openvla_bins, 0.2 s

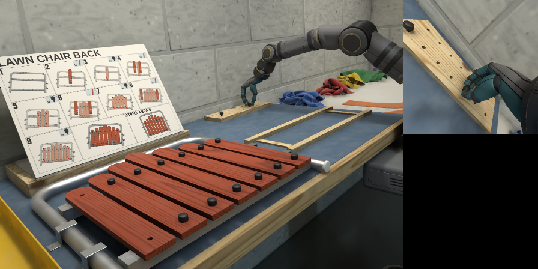R 195 -128 1317, 10 96 27, -74 -11 66, 11, tips 13 28 104, 20 52 105, 5 52 105. Base. Camera 289, -10 -96 -27

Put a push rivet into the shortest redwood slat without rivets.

128 128 128 128 128 128 0 128 132 126 128 127 127 128 126 127 128 128 128
